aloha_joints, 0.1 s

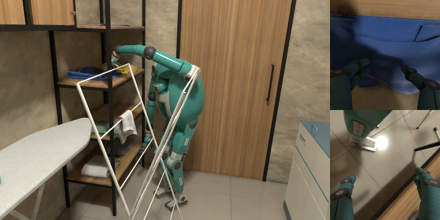R joints 2 31 -62 47 11 7 45, 95 -287 372, 25 29 -92, 94 17 31, 126, tips 0 -75 146, 12 74 147, -12 74 147. L joints 138 -2 -95 46 -58 52 120, 454 -347 1137, 33 -48 -81, 73 68 -10, 69, tips 0 44 145, 12 -42 147, -12 -43 147. Torso joints 473. Camera 1198 1684 1522, -52 -80 -31, -84 54 3
[2.411, -0.038, -1.661, 0.798, -1.010, 0.911, 2.100, 0.55, 0.000, 0.044, 0.145, 0.012, -0.042, 0.147, -0.012, -0.043, 0.147, 0.038, 0.548, -1.087, 0.820, 0.195, 0.115, 0.779, 1.00, 0.000, -0.075, 0.146, 0.012, 0.074, 0.147, -0.012, 0.074, 0.147, 0.473]

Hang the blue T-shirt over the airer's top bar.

[2.407, -0.038, -1.667, 0.810, -1.015, 0.900, 2.109, 0.55, 0.000, 0.044, 0.145, 0.012, -0.043, 0.147, -0.012, -0.043, 0.147, 0.038, 0.548, -1.087, 0.820, 0.195, 0.115, 0.778, 1.00, 0.000, -0.075, 0.146, 0.012, 0.074, 0.147, -0.012, 0.074, 0.147, 0.473]
